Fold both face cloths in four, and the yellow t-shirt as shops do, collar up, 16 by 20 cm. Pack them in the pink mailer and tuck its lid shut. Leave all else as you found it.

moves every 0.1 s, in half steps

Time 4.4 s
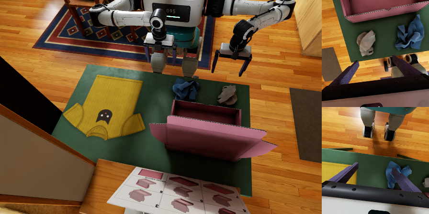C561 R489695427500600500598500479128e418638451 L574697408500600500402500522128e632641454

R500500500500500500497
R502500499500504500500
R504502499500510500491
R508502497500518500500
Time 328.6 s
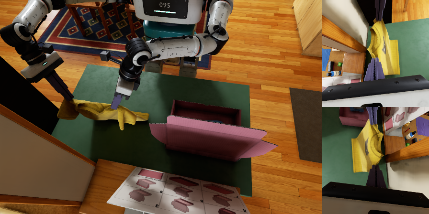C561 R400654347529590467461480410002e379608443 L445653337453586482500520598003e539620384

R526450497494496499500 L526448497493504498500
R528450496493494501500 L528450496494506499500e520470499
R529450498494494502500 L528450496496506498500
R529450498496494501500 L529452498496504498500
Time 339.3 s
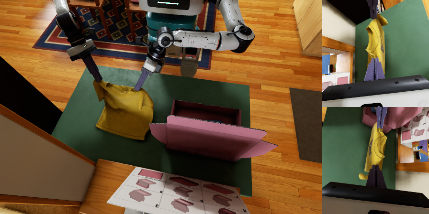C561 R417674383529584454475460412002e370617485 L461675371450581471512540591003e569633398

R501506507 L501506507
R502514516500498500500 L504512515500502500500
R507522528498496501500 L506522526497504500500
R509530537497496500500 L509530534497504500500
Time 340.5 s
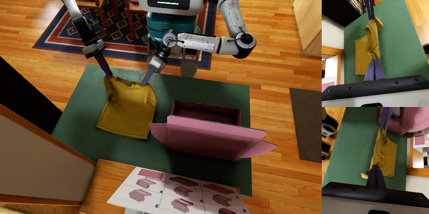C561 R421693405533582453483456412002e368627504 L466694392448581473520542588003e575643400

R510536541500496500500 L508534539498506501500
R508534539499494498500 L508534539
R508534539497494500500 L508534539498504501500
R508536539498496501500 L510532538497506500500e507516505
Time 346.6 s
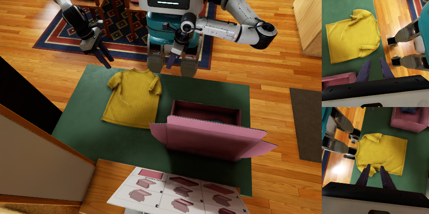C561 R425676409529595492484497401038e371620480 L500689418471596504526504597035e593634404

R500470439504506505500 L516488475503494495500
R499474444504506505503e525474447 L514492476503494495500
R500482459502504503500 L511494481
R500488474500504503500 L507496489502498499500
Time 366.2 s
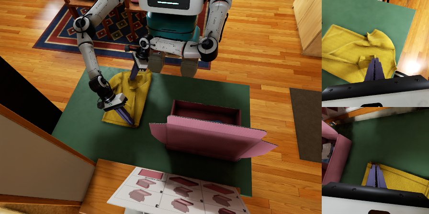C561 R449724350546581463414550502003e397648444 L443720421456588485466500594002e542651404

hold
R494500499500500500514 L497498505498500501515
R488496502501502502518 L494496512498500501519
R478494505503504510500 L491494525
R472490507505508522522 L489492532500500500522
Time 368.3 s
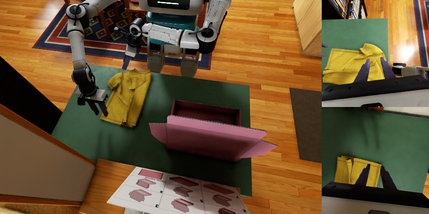C561 R411713359501599486402504521039e397630440 L437697426458591501504500600040e537637402

R500500500 L497502500501502502500
R498502501 L486504496501502504500
R497504502500502500497 L473508488500504510497
R495506504 L451518480501508517497
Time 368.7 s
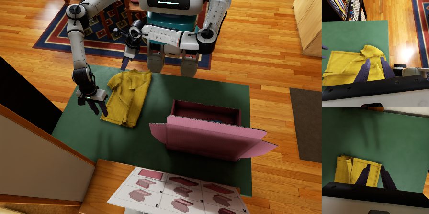C561 R410714359500599486402503522039e397630441 L434697425455589503506500600040e537639403

R494508505500504500500 L436528474501510524500
R494512505 L432532475502510529500
R494512505500504500500 L433536477502510529500
R495514504 L435540480501508524500
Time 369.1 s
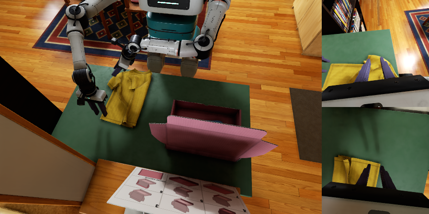C561 R409716360500599486403503524036e396631441 L420704420439579509514500599037e535649406

R497514502 L439542482501506517500
R496514501500500500497 L446544484501504514500
R497514500498500501497 L454542488502502512500
R500512500 L468532492501502507500
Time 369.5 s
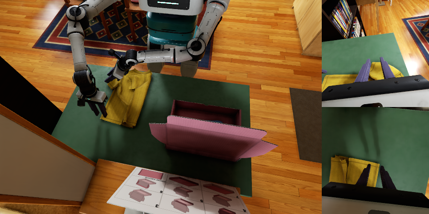C561 R408719360500599485403503525036e396633442 L408714416432572512518500598037e529658412

R500508500500500500500 L479520496499502506500
L490510497
L496504498
hold
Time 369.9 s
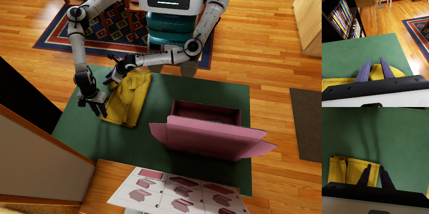C561 R408720360500599485403503525033e396633441 L405717416430571513519500598037e527660414

hold
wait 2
R498506501 L500508500
R498514501 L500516500e498502501
R497518502e505502496 L500522500500498500500e497504502
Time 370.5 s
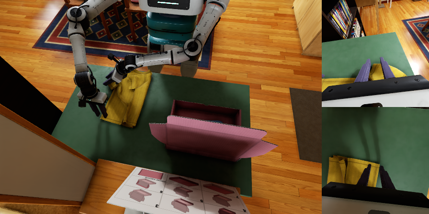C561 R408721360500599485403503525033e396634441 L405718416430571513519500598037e526661415

R497516500 L500520497
R497514500 L500520500
R498516501 L500518500
L500512500502500499500
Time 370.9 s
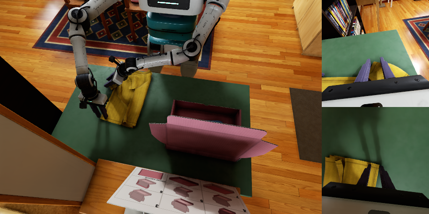C561 R408725360500599485403503525033e397635441 L405723416430571512518500598037e526663416

hold
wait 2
L500500500500500500497
hold
L500498500
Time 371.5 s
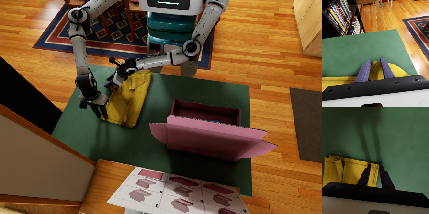C561 R408725360500599485403503525033e397635441 L405724416431571513518500598036e526663416

hold
L500500500
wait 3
L500500500500500500503
hold
hold
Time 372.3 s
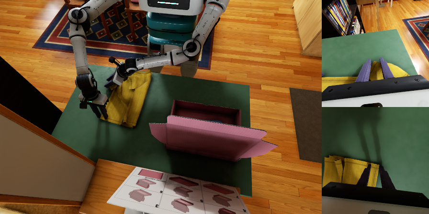C561 R408725360500599485403503525033e397635441 L405723416431571513518500598034e526663416

R500502500
R500506500 L500502500
R500508500502498499500 L500504500
R500508500 L498504501
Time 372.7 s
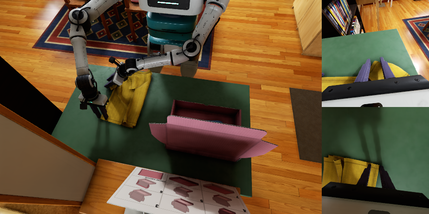C561 R408726360500599486403504524033e397636441 L405724416430571513518500598037e526663416

R500510500500500500500 L500504500500500500497
L500504500
R498510501
L499504498500500500490
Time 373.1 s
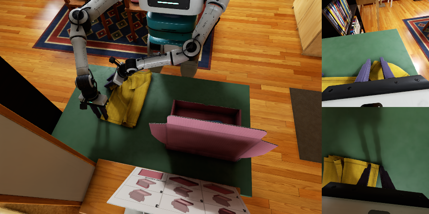C561 R408726360500599486403504524033e397636441 L405724416430571513518500598027e526663416

hold
L500504497499500498509
hold
hold
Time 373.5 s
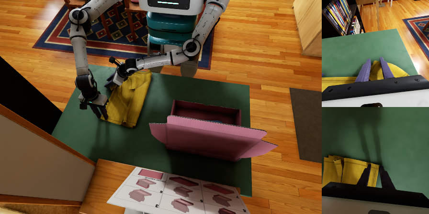C561 R408726360500599486403504524033e397636441 L405724416430571513518500598036e525663416

L500504500500500500500
hold
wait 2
R498510501501500502496 L500504500500500500495
R501508502
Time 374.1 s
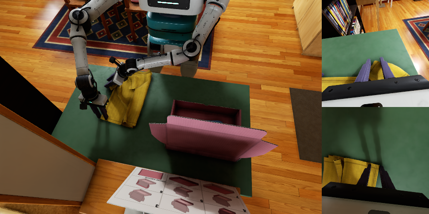C561 R408726360500599486403504524033e397636441 L405724416430570513518500598036e526663416

R503508500501500502491 L500504500499500498490
R503508500 L501504502
R503510500500500500495 L500504503502500499490
R504508499 L501504502502500499494
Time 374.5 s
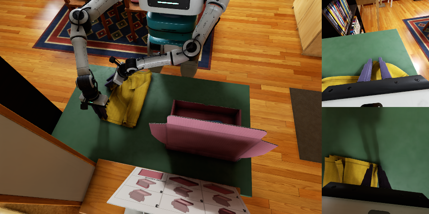C561 R408726360500599486403504524019e397636440 L405724416430571513518500598025e526663416

R503508500500500500495 L501504502500500500490
R504510499 L501504502500500500490
R504510499501500502493 L501504502499500498490
R507508499501500502493 L501504504
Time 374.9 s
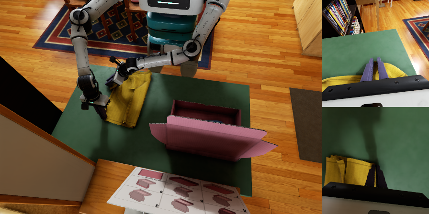C561 R409726360500599486403504524006e398636440 L406724417430571512518500598016e526663416

R507510499 L501504502500500500492
L501504502500500500492
L500504500502500499492
hold
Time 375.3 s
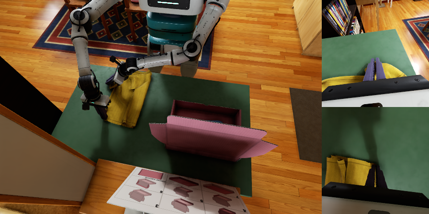C561 R410726360500599486403503524006e398636440 L406724417430570513518500598006e526664416

L499506498499500498495
hold
hold
L502506499
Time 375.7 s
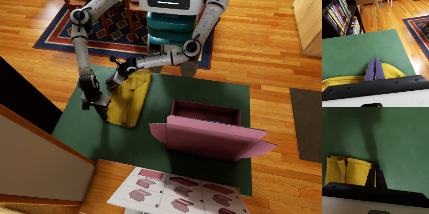C561 R410726360500599486403503524006e398636440 L406724418430571512518500598003e526663416

hold
hold
R501508502 L501498502
R501506502 L503488508502502499500
R501502502501500502500 L503472513502504499500
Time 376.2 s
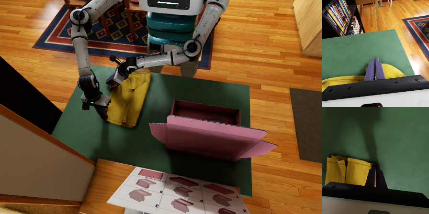C561 R410726360500599486403503524005e398636440 L406723418431571513518500598003e527663416

R503498500 L505460516500506497500
R502496499500500503495 L506456518499508498500
R502492499500502503500 L506458518500508500500
R503492498501502504500 L506460518500508497500
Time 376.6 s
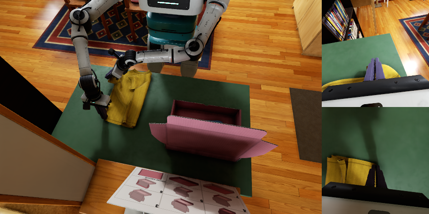C561 R410725360498599486403501525005e399635439 L407714422432572516523500597003e528659413

R504492499 L508462514498508497500
R503492500501500504500 L513462510495512497500
R503490498502500506500 L521460507491518495500
R505490496503502508500 L529460505489520493500e509464483
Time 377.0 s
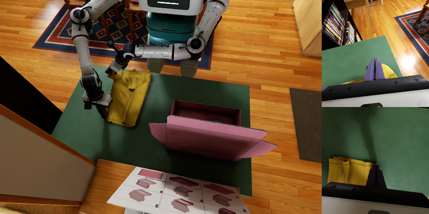C561 R411723359494599487403498525003e400634438 L410705424436574519532503595003e529654410

R506490498502502509500 L534462501489520493500e515462480
R506492498501500507500 L538466500489520493500
R509494498501500507500 L540472499489520493500
R508494497502502509500 L539482497488520494500
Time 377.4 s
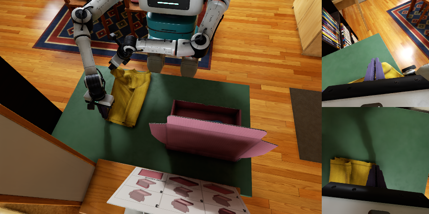C561 R413721359488599488404492526003e403632436 L419698424443579521545509589003e532646406

R508494497502502509500 L538492496486522496500
R506496498503502508500 L538494496486524498500
R506498498503500508500 L539496495486524498500
R508498497502500509500 L539496495483524498500
